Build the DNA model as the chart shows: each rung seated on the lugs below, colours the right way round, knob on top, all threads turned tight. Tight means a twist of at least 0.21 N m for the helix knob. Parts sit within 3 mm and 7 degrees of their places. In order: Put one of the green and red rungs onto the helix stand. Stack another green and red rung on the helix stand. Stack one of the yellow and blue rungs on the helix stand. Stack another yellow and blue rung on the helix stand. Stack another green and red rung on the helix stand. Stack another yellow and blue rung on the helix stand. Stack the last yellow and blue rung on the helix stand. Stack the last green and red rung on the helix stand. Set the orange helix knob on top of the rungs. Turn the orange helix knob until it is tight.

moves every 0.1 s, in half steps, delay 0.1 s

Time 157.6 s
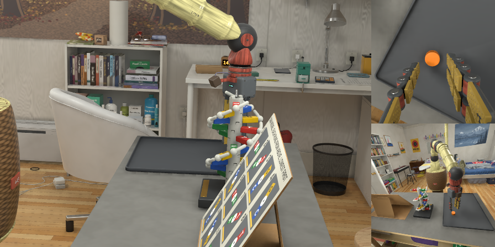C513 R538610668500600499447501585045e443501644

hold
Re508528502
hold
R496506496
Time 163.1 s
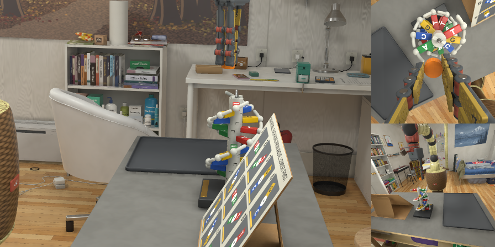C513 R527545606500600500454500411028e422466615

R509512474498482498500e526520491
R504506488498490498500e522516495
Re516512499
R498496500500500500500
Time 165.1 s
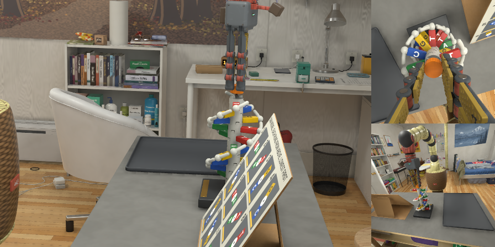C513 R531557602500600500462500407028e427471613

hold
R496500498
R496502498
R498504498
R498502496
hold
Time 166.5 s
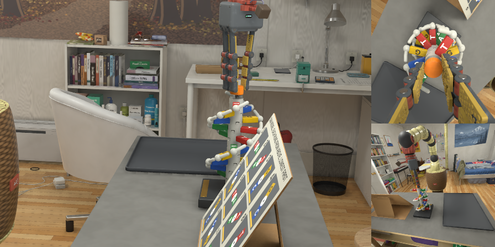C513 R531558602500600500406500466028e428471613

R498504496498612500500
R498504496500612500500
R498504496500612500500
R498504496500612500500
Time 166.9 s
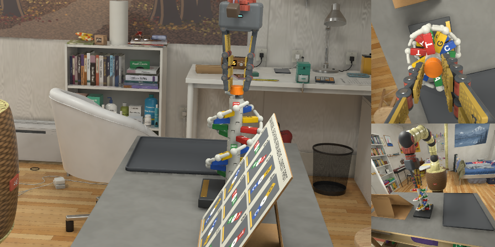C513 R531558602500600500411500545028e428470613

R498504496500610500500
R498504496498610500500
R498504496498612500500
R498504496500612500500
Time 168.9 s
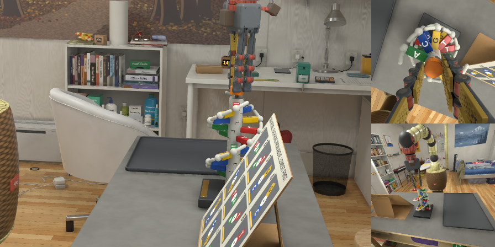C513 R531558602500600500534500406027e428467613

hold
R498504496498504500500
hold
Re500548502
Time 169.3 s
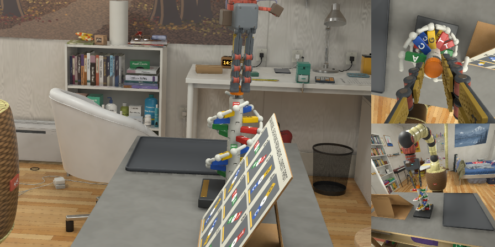C513 R531558602500600500518500402027e429467613

hold
hold
R498504496498500500511
hold
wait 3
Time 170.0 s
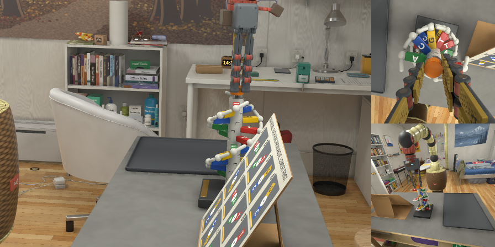C513 R531559602499600500517500402032e429468613

hold
R494492500500496498500
R494494500500474498500
R496496498500448500500
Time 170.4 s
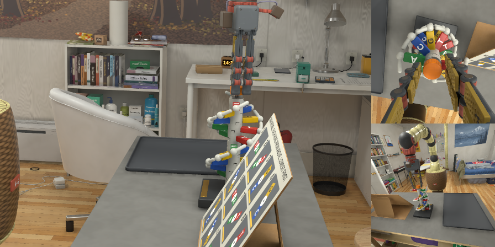C513 R531559602500600500521500402039e428467613

R498498498500420500500
R500498498500398500500
R498496498500390500500
R496496500500388500500
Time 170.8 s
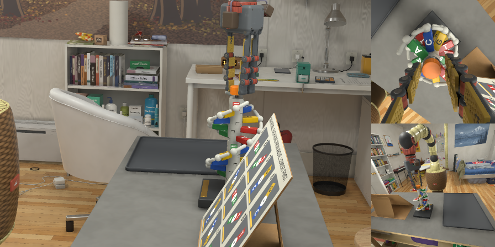C513 R531559602500600499581500441039e428467613

R494496500500388500500
R496496498500386500500
R498496498502386502500e514516496
R498496498502388502500
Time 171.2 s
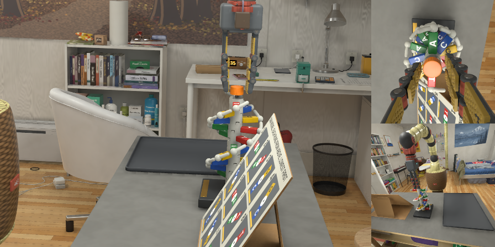C513 R531559602500600500598500520039e428467613

R498496498500388500500
R498494498500388498500
R496496500500388500500
R496496498500386500500
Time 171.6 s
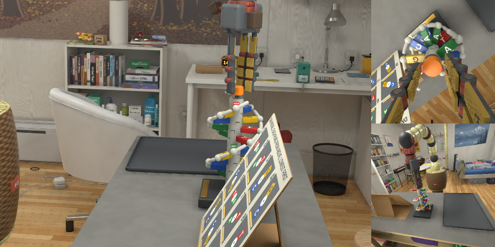C513 R531559602500600500552500586039e428466613

R496496498500386500500
R496496498500388500500
R498496500500388500500
R498498500500388500500
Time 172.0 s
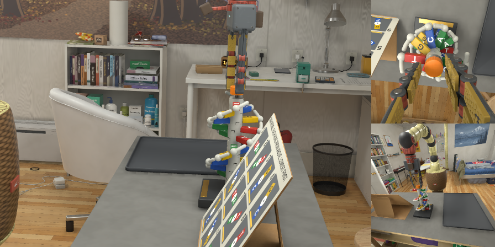C513 R531559602500600500471500596039e428466613

R498496498500388500500
R498496498500386500500
R498496498500386500500
R496496498500388500500
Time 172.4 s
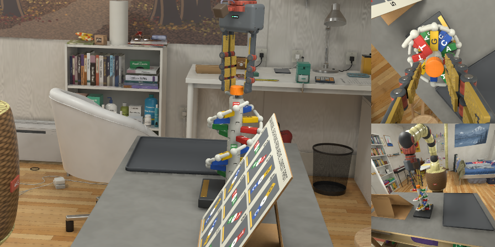C513 R531559602500600500410500543039e429465613

R496496498500388500500
R496496500500388500500
R496498500500388500500
R498496500500390500500
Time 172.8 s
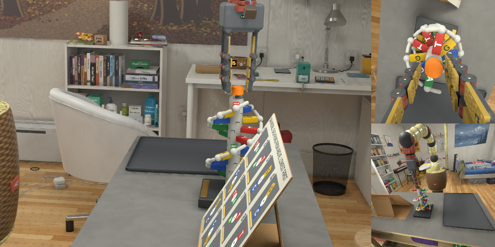C513 R531558602500600500407500463039e428465613

R498496498500408500500
R498496498500430500461
R496498498500462500500
hold
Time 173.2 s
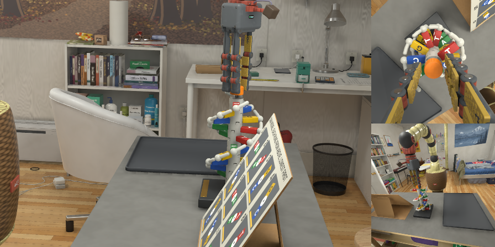C513 R531558602500600499437500422039e429465613

hold
R498496498502500500500
Re508528500
R498496498500500500500
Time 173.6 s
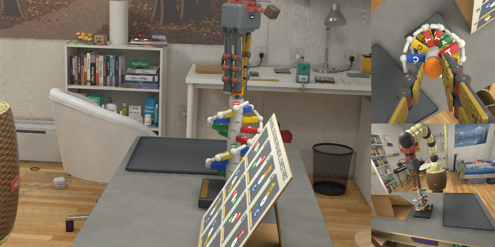C513 R531558602500600500439500421028e429466613

hold
R498496498500504500500
R498496498500526500500
R498496498500552500500
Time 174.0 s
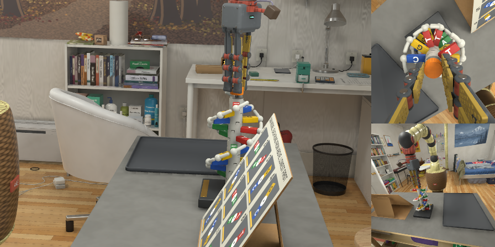C513 R531558602500600500433500426027e429466613

R498496498500580500500
R498496498498602500500
R498496498498612500500
R498496498498614500500
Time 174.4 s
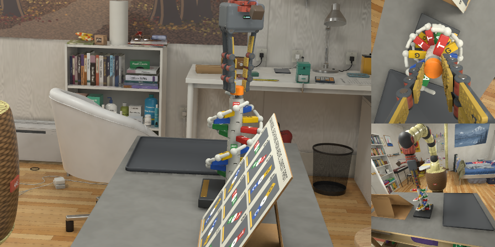C513 R531558602500600500401500485027e429466613

R498496498500614500500
R500496498500614500500
R500496498500614500500
R498496498500614498500
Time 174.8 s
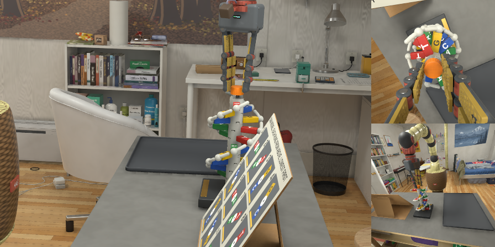C513 R531558602499600500422499563027e429465612

R498496498498614498500
R498496498498614498500
R500496496500614498500
R500496496500614498500
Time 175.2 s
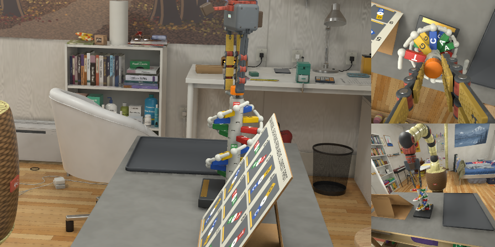C513 R531558602500600500494500600027e429465613

R500496496498614498500
R498498496498614500500
R498498494500614498500
R498498494500614498500
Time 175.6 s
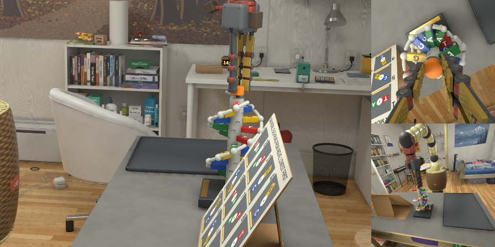C513 R531559602499600500562500579027e429465613

R498498494498614500500
R500498496498614500500
R498498496498614500500
R498498496498614500500
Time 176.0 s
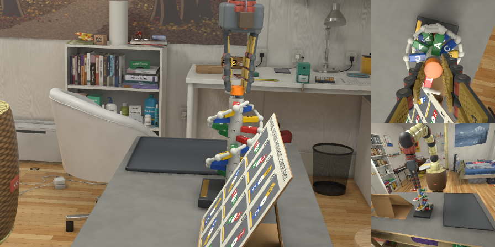C513 R531559602500600500600500497027e429464613

R498496494498614498500
R498496494498616498500
R498496496498616500500
R496496496498610500500
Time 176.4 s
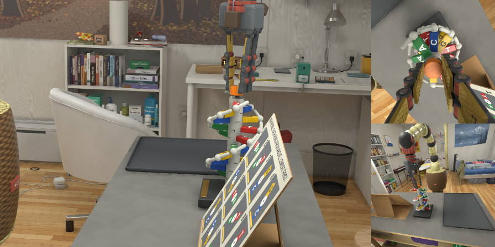C513 R531559602500600501565501424027e429464613

R496496496498592500500
R496496496498570500500
R496496496498540500500
hold
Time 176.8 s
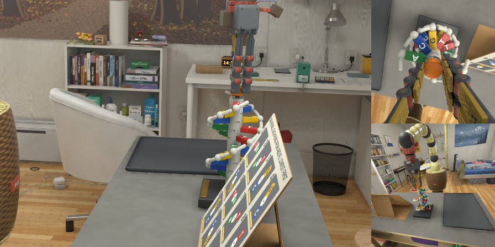C513 R531559602500600501520501402027e429464612

hold
hold
R496496496498500500511
hold
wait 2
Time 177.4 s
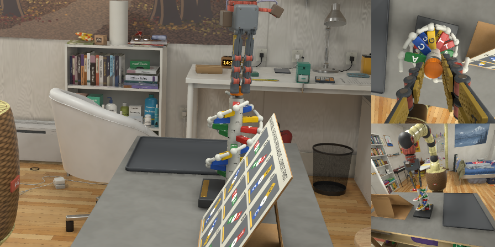C513 R531559602500600501518501402028e429464612

hold
hold
R498498500500488500500
R496498500500462500500
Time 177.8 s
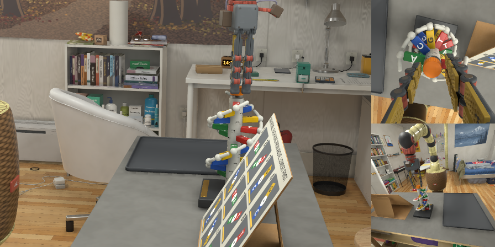C513 R531559602500600500521500402038e429464613

R496496500500434500500
R496496498500408500500
R498496498500392500500
R498498498502388500500
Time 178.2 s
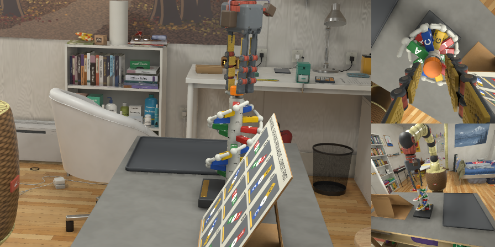C513 R531559602500600499574500433038e429463613

R496496498502388500500
R496496498500388500500
R496496500500386500500
R498496500500386500500
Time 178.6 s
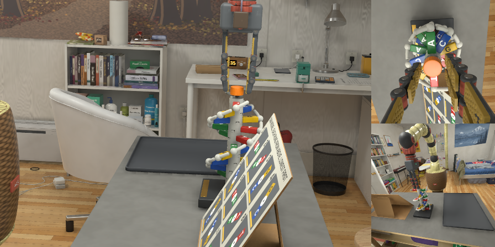C513 R531559602500600500600500510038e429463613

R498498498500388500500
R498498498502388500500
R496498498502388500500
R496496498500388500500
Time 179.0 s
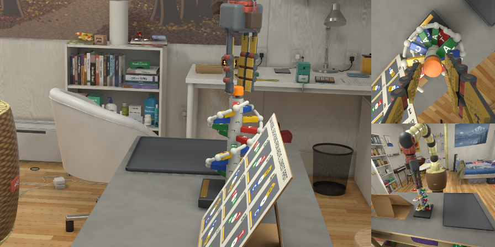C513 R531559602500600500560500580038e429463613

R496496498500386500500
R498496500500386500500
R498498498500388500500
R498496498500388500500
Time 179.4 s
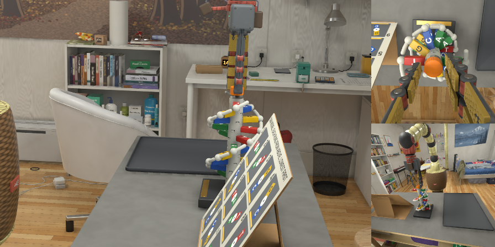C513 R531559602500600500491500600038e429463613

R496496498500388500500
R496496500500388500500
R498496500500386500500
R498496498500386500500
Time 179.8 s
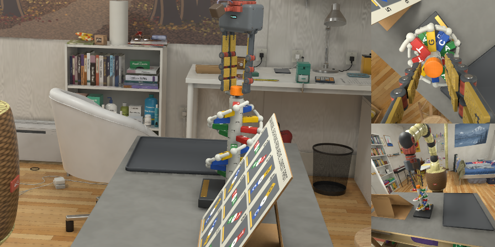C513 R531559602500600500421500561038e429462613

R498498498500388500500
R496498498500388500500
R496496500500388500500
R498496500502388500500
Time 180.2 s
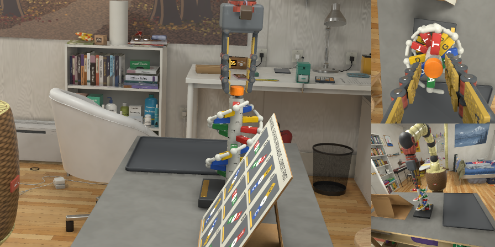C513 R531559602500600499404500473038e429462613

R498496498502398500500
R498498498500418500500
R498496498500446500461
R496496500500476500500
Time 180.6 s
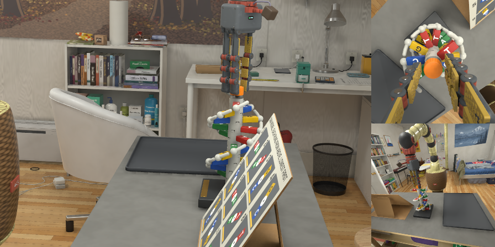C513 R531559602500600500437499423038e430462613

hold
hold
Re506522500
R498496498
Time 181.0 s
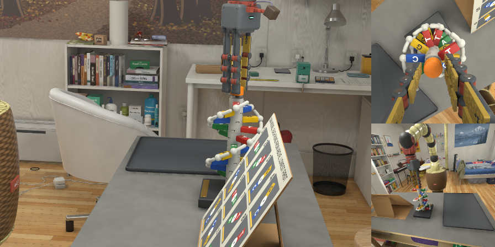C513 R531559602500600500439499421035e429462613

hold
hold
hold
hold
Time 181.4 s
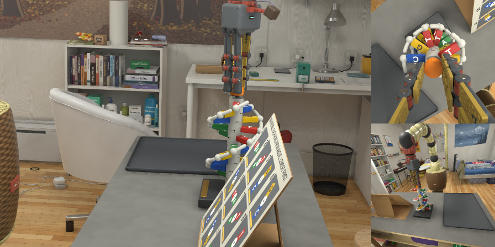C513 R531559602500600500439500421027e429463613

R496496498500514500500
R496496498500538500500
R496496498500566500500
R496496498500592500500
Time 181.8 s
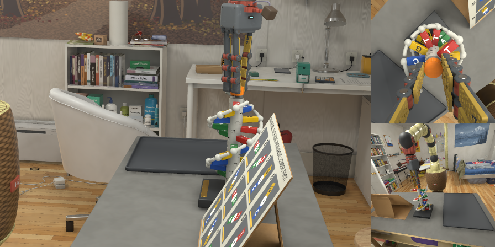C513 R531559602500600500420500440027e429463613

R498496498500608498500
R498496498500612498500
R498496498500612500500
R498496498500612500500
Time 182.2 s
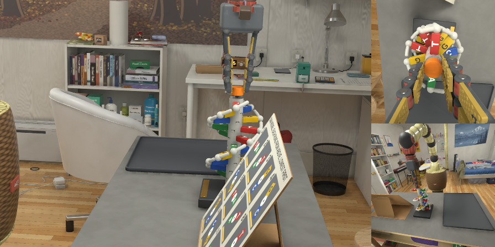C513 R531559602500600500401500516027e429463613

R498496498498614500500
R498496498498614500500
R498496498500612498500
R500496498500612498500
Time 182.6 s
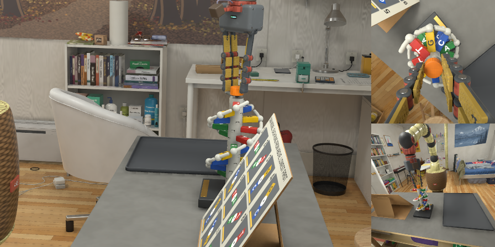C513 R531559602499600500445500584027e429462613

R500496498498614498500
R500496496498614498500
R498496496498612498500
R500496496498612498500
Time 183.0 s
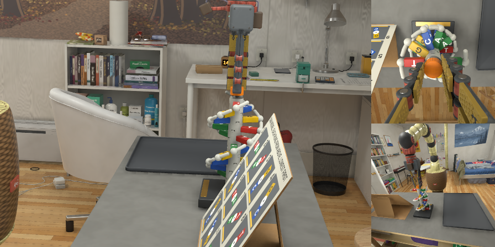C513 R531559602500600500525500597027e429462612

R500496496498614500500
R500496496498614500500
R498498496498612500500
R498498496498612500500
